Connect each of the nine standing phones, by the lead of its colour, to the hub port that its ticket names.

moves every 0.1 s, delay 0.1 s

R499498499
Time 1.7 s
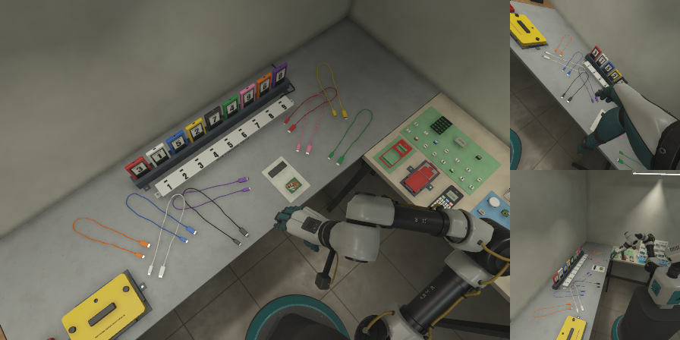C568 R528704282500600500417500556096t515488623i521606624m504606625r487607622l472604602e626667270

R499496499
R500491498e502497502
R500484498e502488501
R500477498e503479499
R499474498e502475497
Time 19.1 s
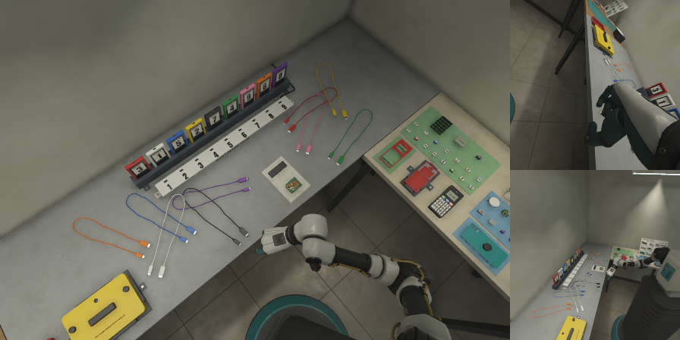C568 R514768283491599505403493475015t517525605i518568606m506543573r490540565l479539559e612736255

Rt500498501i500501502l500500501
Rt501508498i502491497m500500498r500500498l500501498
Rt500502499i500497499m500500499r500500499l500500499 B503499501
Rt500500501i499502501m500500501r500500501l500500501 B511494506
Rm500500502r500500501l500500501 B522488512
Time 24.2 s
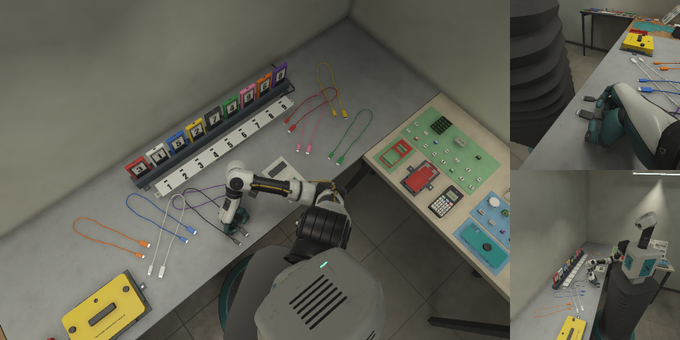C568 R488783303538585463430500429016t517525606i517569608m506543574r490540566l479539559e560739318

R504510494
R502507497
R500505499
hold
R500501499
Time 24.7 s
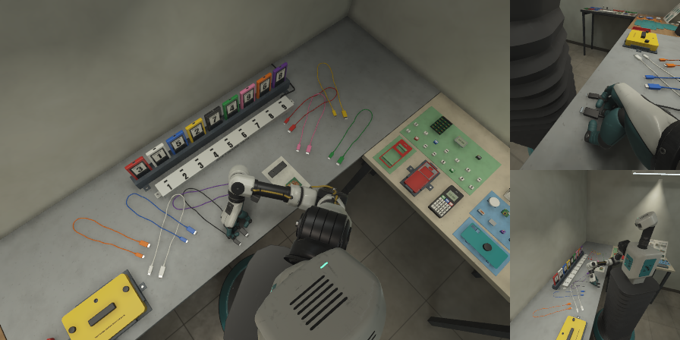C568 R490787301538585463430500429016t517525606i517569607m506543574r490540566l479539559e561741313

hold
hold
Rt500505501i500495501
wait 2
R500502499500500500500i501495500
Ri500495500
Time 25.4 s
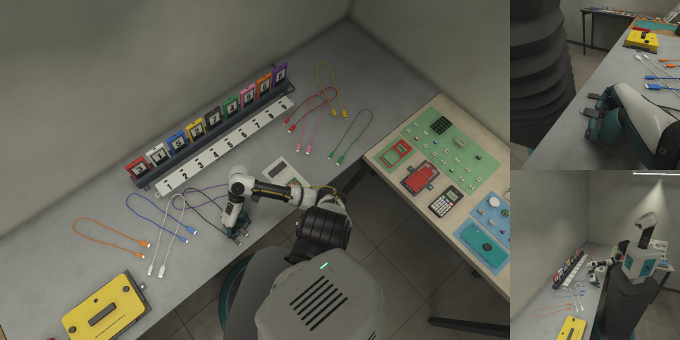C568 R489787301537585463430500429009t518529607i518565608m506543574r490540566l479539559e561741313

Rt499497500i501495500
Ri500495500
hold
Ri500498500
Rt499503499i500498499m500500499r500500499
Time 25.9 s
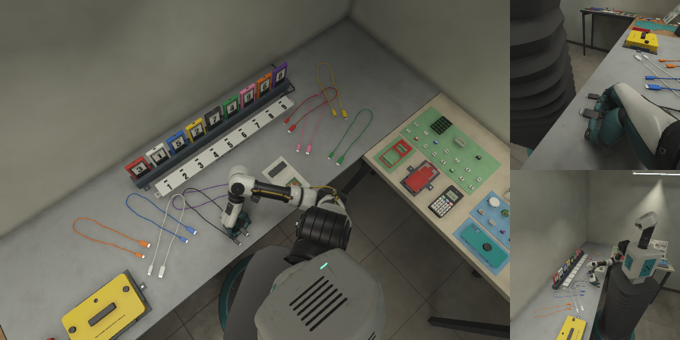C568 R489788301537585463430500429008t518528606i518559607m506543574r490540566l479539559e561741313

R501501501t500507498i501496498m500500497r500500497l500500497
Rt500510497i501493496l501500497
Rt500508497m500500497r500500497
Rt500508497i502490496m500500497r500500497l501501498
Rm500500497l501500498
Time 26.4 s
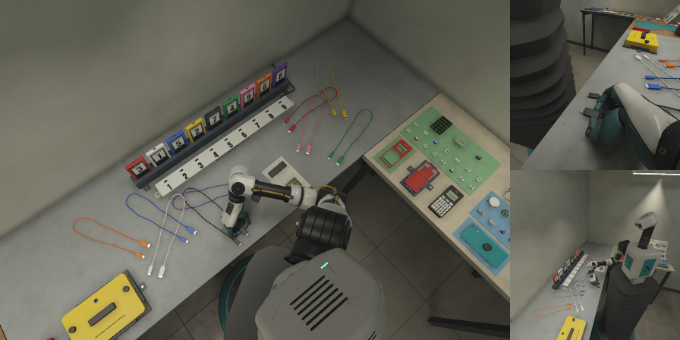C568 R490788301537585463430500429005t519531606i518559607m506543571r490540563l479539557e561741313

Rm500500497r500500497l500500498
R500500499m500500497r500500497l500500498
R500498499
R499494499m500500497r500501497l500501498
R498489500t499506496i501491495m500500497l500501498
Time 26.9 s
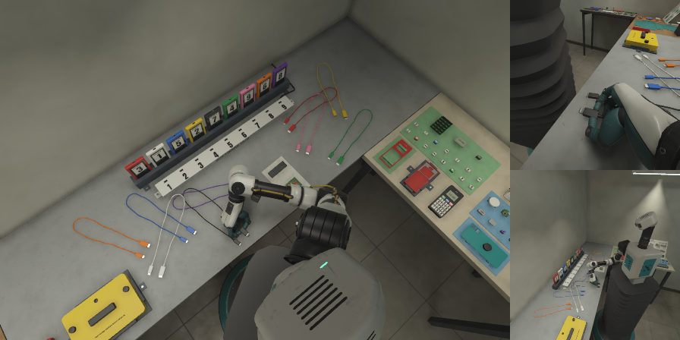C568 R490787301538585463430500429004t519532607i519559608m506543566r490540559l479540553e562741314

R496484503t499503498i500494497
R493481506t499502498m500501498r499501499l500501499
R492482506r499502499
R492485506i501494497
R494490504
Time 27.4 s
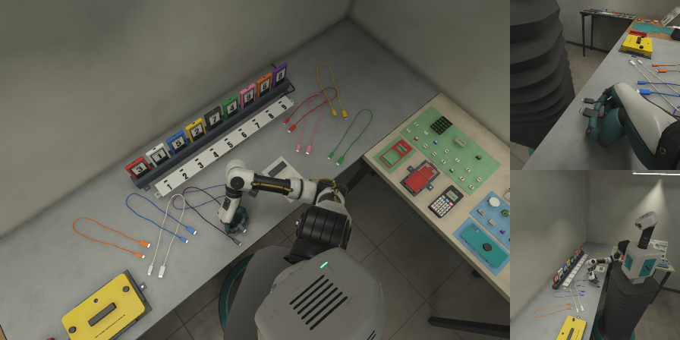C568 R487779304537585463430500429005t519532607i518559608m506544563r490542556l478542551e561738319

hold
hold
hold
R494494503500500501500
R488488506500501502500
R483481510500501503500
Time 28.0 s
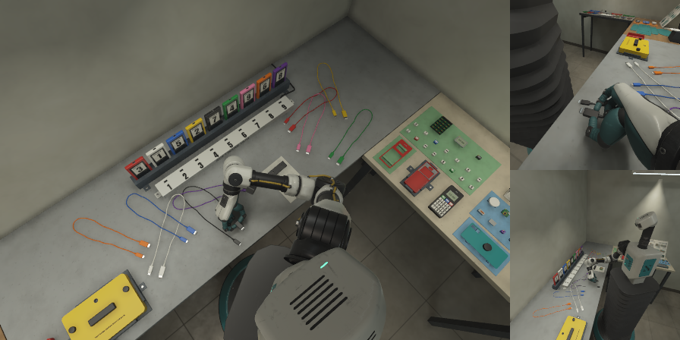C568 R485777306537585463430499429005t519532607i518559608m506544563r490542556l478542551e559737321

R480477511500501503500
R477476512500501504500
R475477512500502505500
R473476514499504505500
R470473516499505506500
